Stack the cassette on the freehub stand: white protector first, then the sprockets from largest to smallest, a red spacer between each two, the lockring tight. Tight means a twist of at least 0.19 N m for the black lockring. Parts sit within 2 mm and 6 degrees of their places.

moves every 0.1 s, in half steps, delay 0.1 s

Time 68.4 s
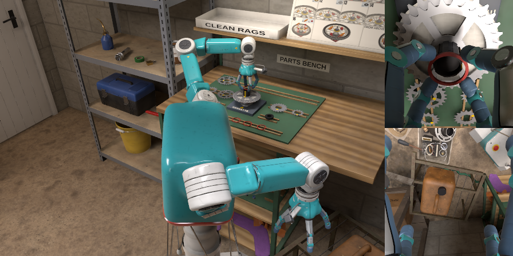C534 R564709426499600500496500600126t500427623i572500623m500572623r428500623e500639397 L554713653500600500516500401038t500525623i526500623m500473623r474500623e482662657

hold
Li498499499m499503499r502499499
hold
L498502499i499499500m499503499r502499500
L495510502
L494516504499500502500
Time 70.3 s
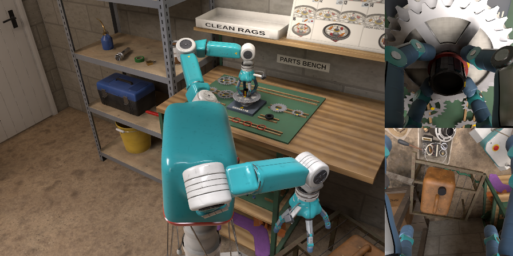C534 R564709426499600500496500600126t500427623i572500623m500572623r428500623e500639397 L553720654499600500516500401039t500525623i527500623m500472624r474500623e481662657

L498474499t500508500i508500500m500492500r492500500
L496458509t500515500i515500500m500485500r485500500
L489448528501500498500t500522500i522500500m500479500r478500500
L479454552504500495500t500526500i526500500m500475500r474500500
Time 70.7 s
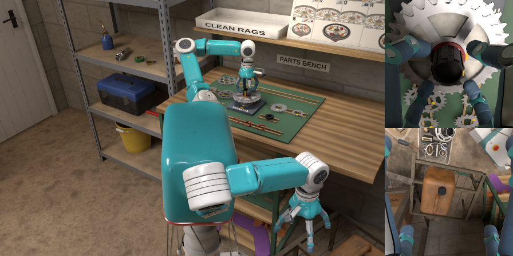C534 R564709426499600500496500600126t500427623i572500623m500572623r428500623e500639397 L553716654499600500516500401056t500535623i535500623m500465624r466500623e481662657

L470476577507500495500t500524500i525500500m500476500r475500500
L464496594507500495500t500516499m500484499
L462506597507500495500e474500490
L463516595507500495500e480504495
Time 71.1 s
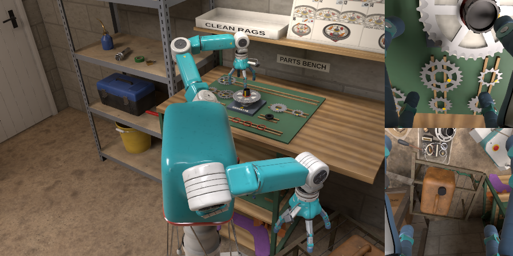C534 R564709426499600500496500600126t500427623i572500623m500572623r428500623e500639397 L547710670503600503516503401113t500564624i563500624m500437624r437500624e475660654

L465526592507500495500t500501500e487504498
L466536590506500496500
L467540588505500498500
L467542586505500498500t500499500
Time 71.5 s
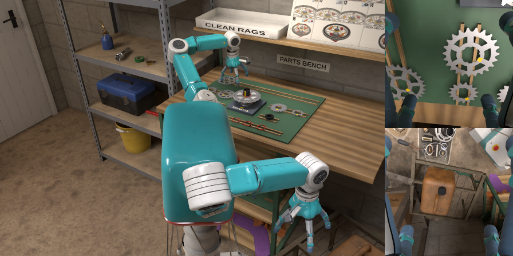C534 R564709426499600500496500600126t500427623i572500623m500572623r428500623e500639397 L540716690506600508516507402118t500566623i566500624m500435623r435500623e472661654

L467542586506500496500
L467542586
L467542586504500497500
L476538582501500498500
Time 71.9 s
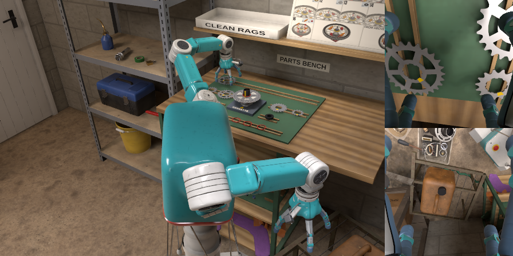C534 R564709426499600500496500600126t500427623i572500623m500572623r428500623e500639397 L533725709508599511516509402117t500565623i566500624m500435623r435500623e475663656

L492530572496500505500
L507524559489500510500
L518518546485500513500
L516508527487500509500
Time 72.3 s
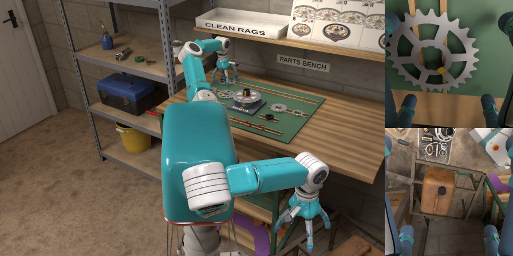C534 R564709426499600500496500600126t500427623i572500623m500572623r428500623e500639397 L531733725506600506516505401117t500565623i566500624m500435623r435500623e488670662

L508500511
hold
hold
hold
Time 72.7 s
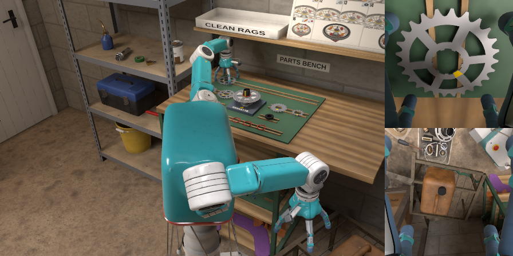C534 R564709426499600500496500600126t500427623i572500623m500572623r428500623e500639397 L533735728501600500515500401117t500565623i566500624m500435623r435500623e499675664

L499506502
L499516502
L502520501499500502500
L502518501
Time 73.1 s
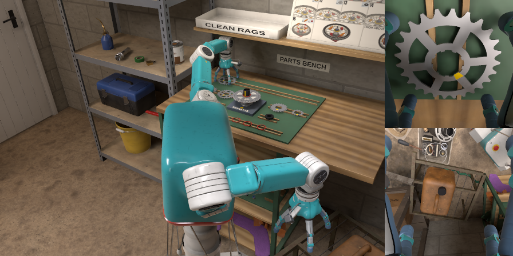C534 R564709426499600500496500600126t500427623i572500623m500572623r428500623e500639397 L533736729502600500516500401117t500565623i566500624m500435623r435500623e499675664

hold
L497500501
hold
hold
Lt500496500i496500500m500504500r503500500
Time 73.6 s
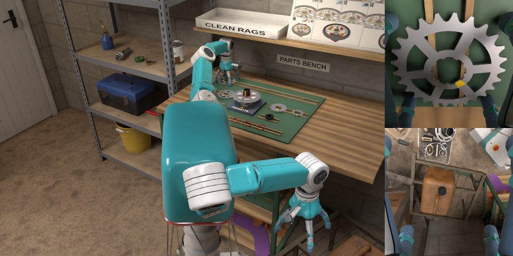C534 R564709426499600500496500600126t500427623i572500623m500572623r428500623e500639397 L534739729501600500516500401117t500565623i566500623m500435623r435500623e501676665

L500498500t500495500m500505500r504500500
Li495500500m500505500r505500500
Lt500497500i495500500m500505500r505500500
Li495500500m500501500r505500500
Lt500503500i495500500r505500500
Li495500500r505500500
L498496499503500499500t500501500i499500500m500501500r501500500
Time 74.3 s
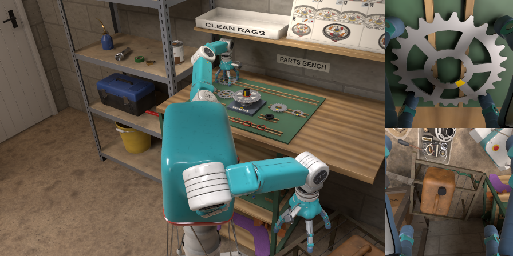C534 R564709426499600500496500600126t500427623i572500623m500572623r428500623e500639397 L534739729501600500516500401110t500562623i561500623m500439623r440500623e501676665

L494484495506500496500t500496501i495500501m500506501r505500501
L490472489508500493500
L482466473513500491500m500505501
L481466457517498488500e399460469
